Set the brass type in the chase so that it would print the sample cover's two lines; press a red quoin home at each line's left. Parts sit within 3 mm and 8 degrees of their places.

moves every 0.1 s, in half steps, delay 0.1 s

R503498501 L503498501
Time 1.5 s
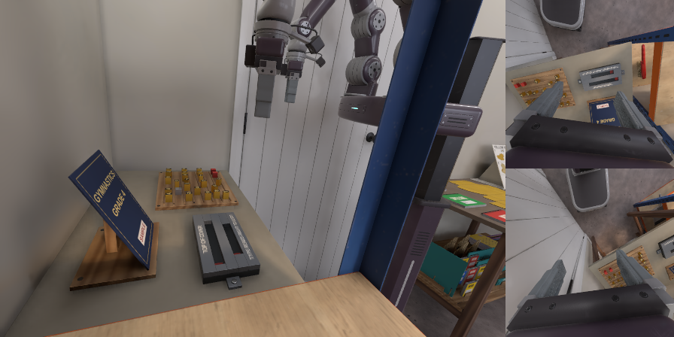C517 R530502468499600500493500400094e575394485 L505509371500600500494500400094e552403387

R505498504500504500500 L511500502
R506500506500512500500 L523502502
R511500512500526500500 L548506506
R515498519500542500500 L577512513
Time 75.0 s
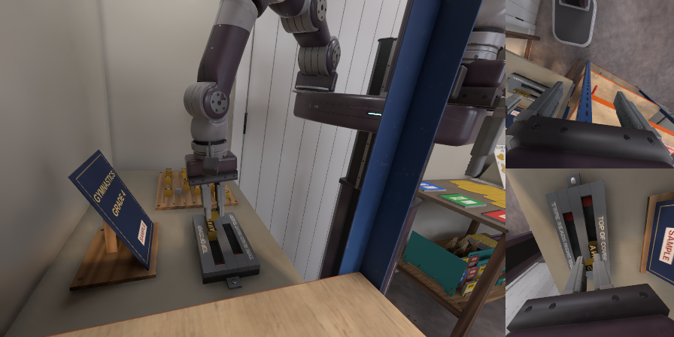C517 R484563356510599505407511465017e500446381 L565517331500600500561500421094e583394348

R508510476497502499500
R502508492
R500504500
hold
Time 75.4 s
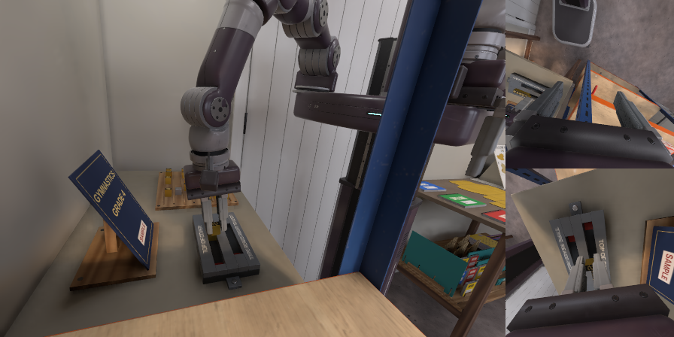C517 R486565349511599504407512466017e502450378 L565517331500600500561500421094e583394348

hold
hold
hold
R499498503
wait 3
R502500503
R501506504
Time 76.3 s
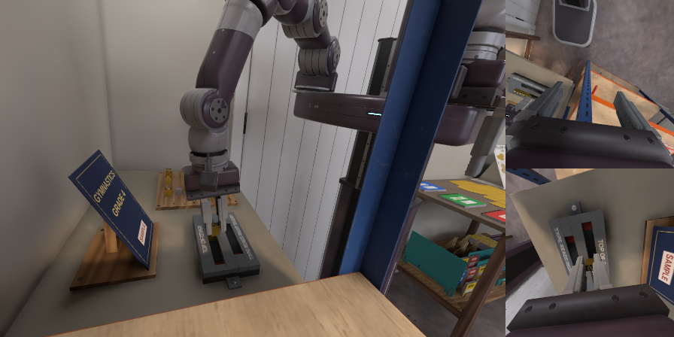C517 R486565349511599504407512466017e502451378 L565517331500600500561500421094e583394348

R499508506
R499508503
R501508502
R501508502
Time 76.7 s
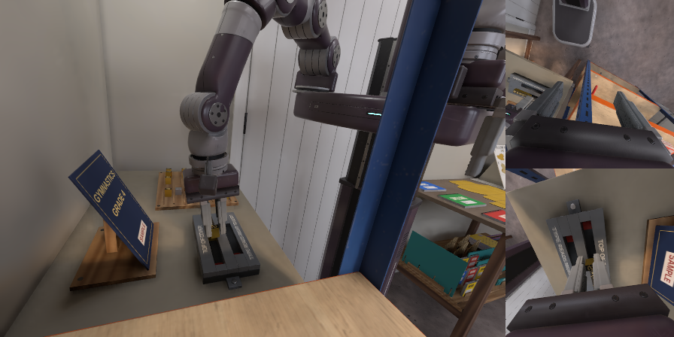C517 R486567349511599504407512466017e501452378 L565517331500600500561500421094e583394348

R501508504
R499506503
R499506503
R497506502
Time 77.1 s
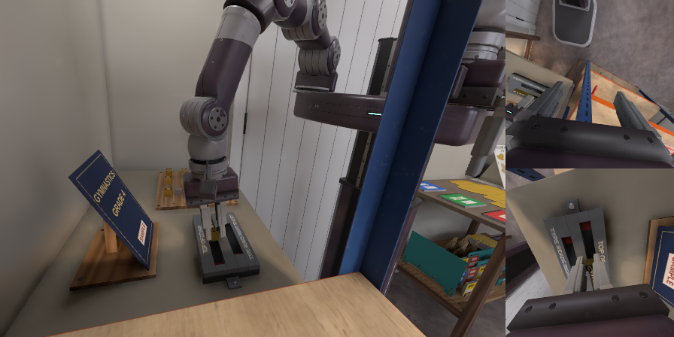C517 R486569349512599504407512466017e501454378 L565517331500600500561500421094e583394348

R496508501
R494508499499500503500
R496510501497500509500
R501512504495500513500
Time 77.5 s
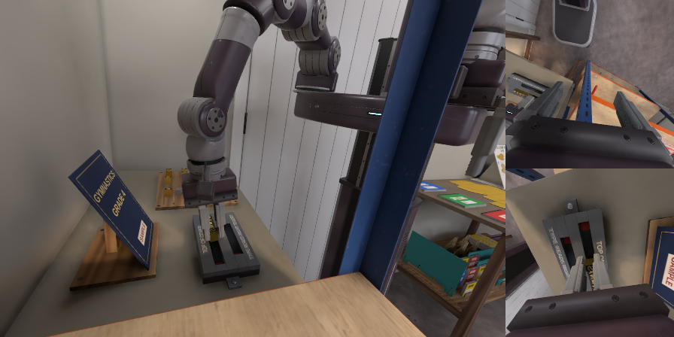C517 R485569349511599504407512466017e501455378 L565517331500600500561500421094e582394348

R502508503493500514500
R503504505495500513500
R502506506
hold
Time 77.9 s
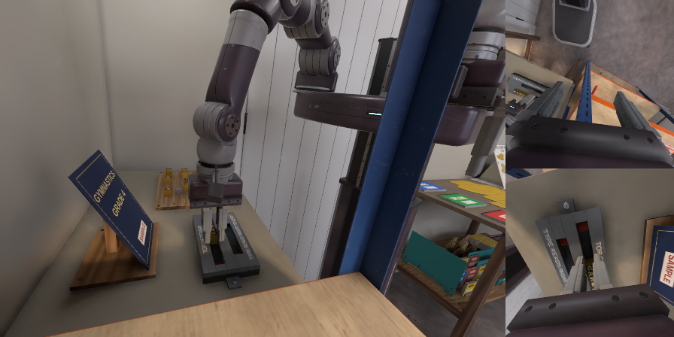C517 R485571349501600500406501466017e503453377 L565517331500600500561500421094e582394348

R500506507500500500500
hold
hold
R499498503500500500500
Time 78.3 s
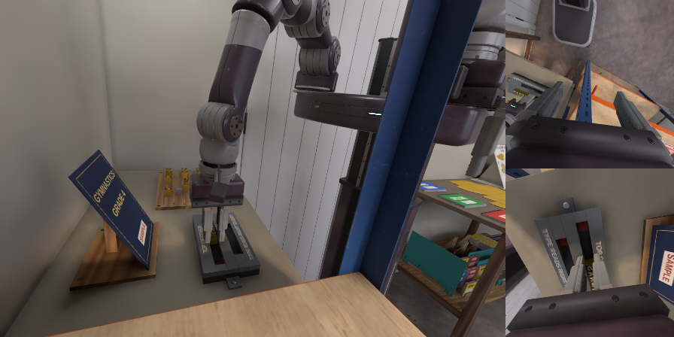C517 R485571349499600500406499466017e503453377 L565517331500600500561500421094e582394348

hold
hold
hold
R501498502
hold
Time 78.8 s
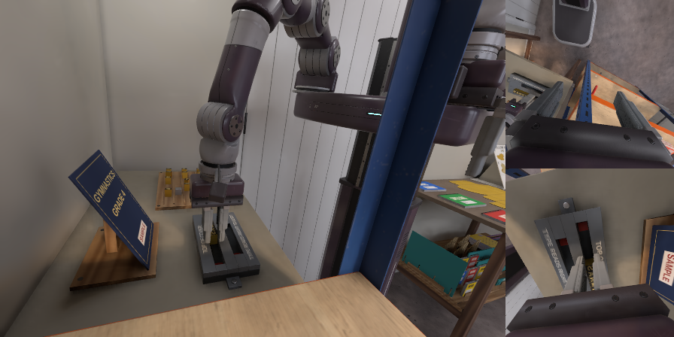C517 R485571349500600500406500466017e503452377 L565517331500600500561500421094e583394348

hold
hold
R499498503500500500510
R499498503500500500506
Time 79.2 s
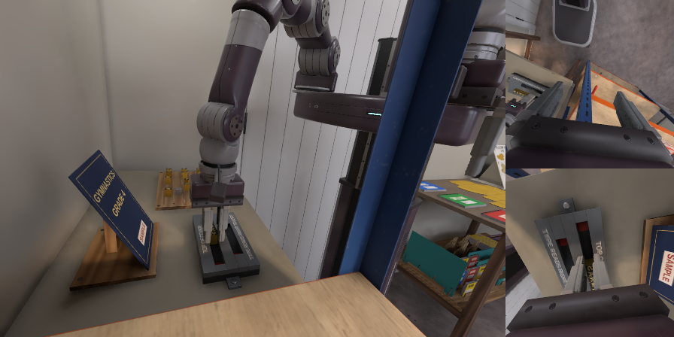C517 R485571349500600500406499466020e504452377 L565517331500600500561500421094e583394348

hold
hold
hold
R502492503
R502480506
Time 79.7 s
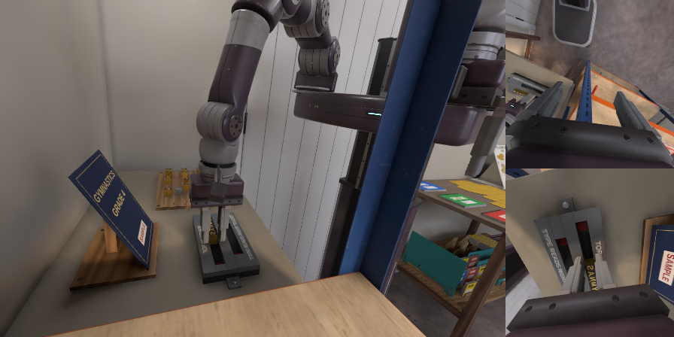C517 R485571349500600500406500466023e503452377 L565517331500600500561500421094e583394348

R498468508502498499500
R496458515502494499505
R486464533500486500500
R473482557500474500500
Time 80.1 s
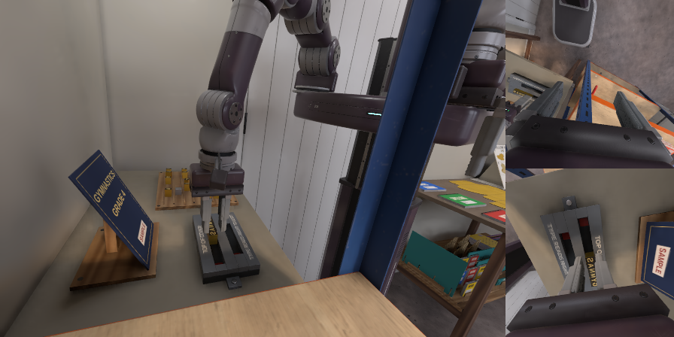C517 R484565351500600500407500464023e503446379 L565517331500600500561500421094e583394348

R458496581499462498500
R450500601499452498500
R447498611500448500500
R446498614500446500500
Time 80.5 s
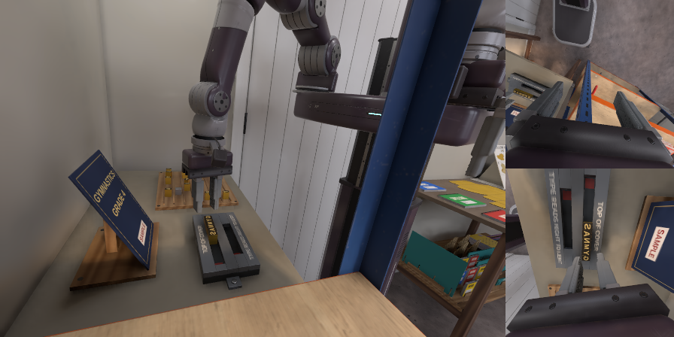C517 R476563367500600499420500440028e495442388 L565517331500600500561500421094e582394348

R445498615502446499500
R444500613503446501500
R445500612501446502500
R445498612501446502500
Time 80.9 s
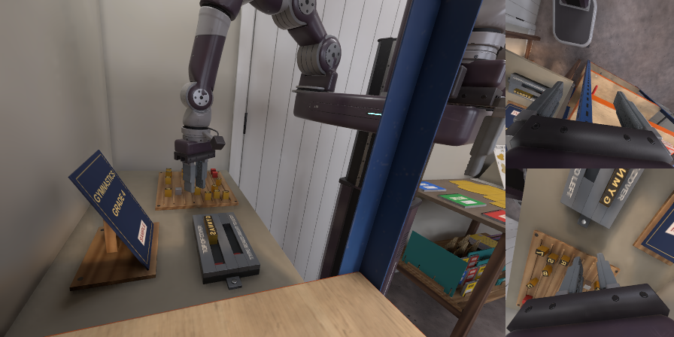C517 R464563392501600499450500413028e484440404 L565517331500600500561500421094e583394348

R447498608501448502500
R450500604500452500500
R457502587502460499500
R468506563503470501500
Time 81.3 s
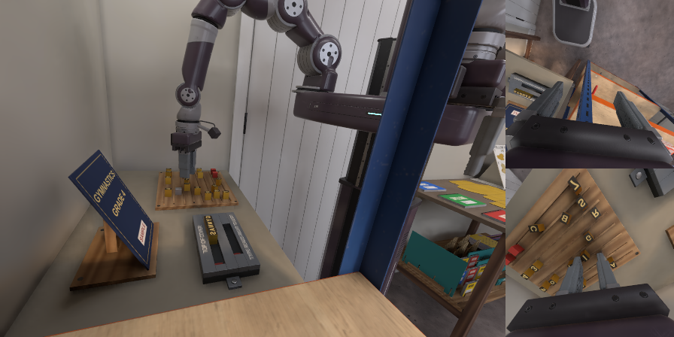C517 R452563416501600499488499401028e475440423 L564517331500600500561500421094e583394348

R483510538501482502500
R494508516501492502500
R499504503
hold
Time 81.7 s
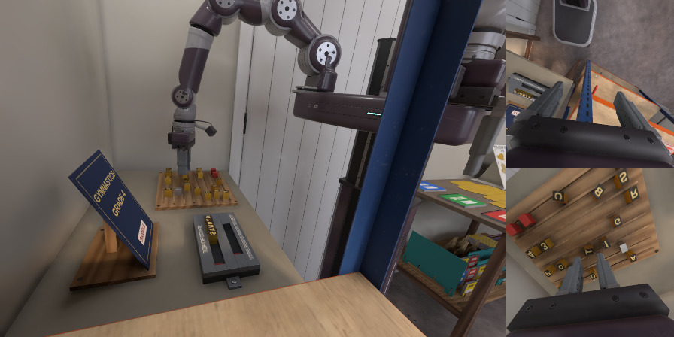C517 R447565426501600499503499400028e473443430 L564517332500600500561500421094e582394348

hold
hold
hold
hold
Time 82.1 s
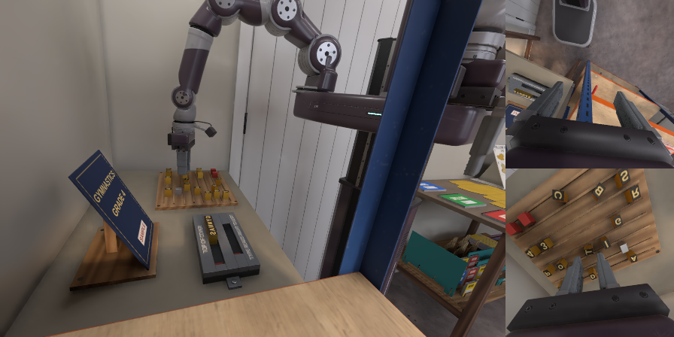C517 R447565425500600500503500400028e473443429 L564517331500600500561500421094e582394348

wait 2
R504508499501502502500
R504520499
R504524499500502500500
R503524501
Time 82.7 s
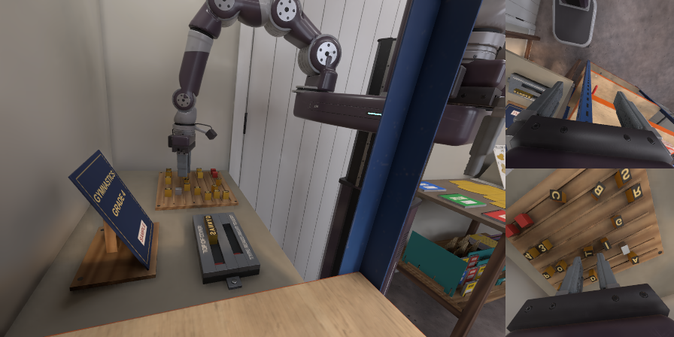C517 R448567425500600500502500400028e472445429 L564517331500600500561500421094e582394348

R501520502
R503514501
hold
R503500501
